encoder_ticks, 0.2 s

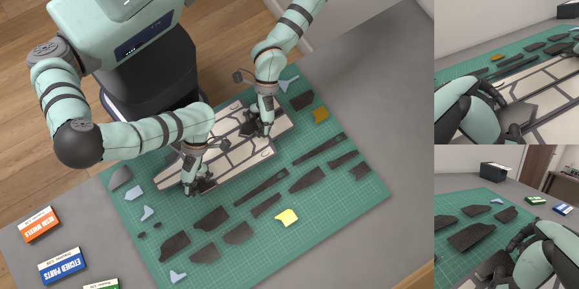R joints 137 42 -117 116 -135 105 -24, 553 -124 49, 50 8 -86, 16 -99 0, 15, tips 14 20 91, 15 57 92, 5 38 54. L joints 106 77 -88 131 67 -48 113, 509 83 48, -7 -49 -87, -99 14 0, 18, tips 14 -18 91, 14 -59 92, 5 -37 54. Torso joints 105. Base. Camera 698 -192 1016, -21 17 -96, 63 77 0
3612,2531,717,3372,513,3248,1777,15,14,20,91,15,57,92,5,38,54,3249,2927,1048,3544,2805,1499,3333,18,14,-18,91,14,-59,92,5,-37,54,105,0,0,2048

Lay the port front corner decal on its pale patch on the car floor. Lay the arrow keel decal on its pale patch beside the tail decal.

3606,2527,716,3370,509,3246,1782,0,14,22,89,15,52,90,5,38,54,3237,2926,1050,3545,2785,1503,3341,3,13,-19,89,14,-54,91,5,-38,54,105,0,0,2048
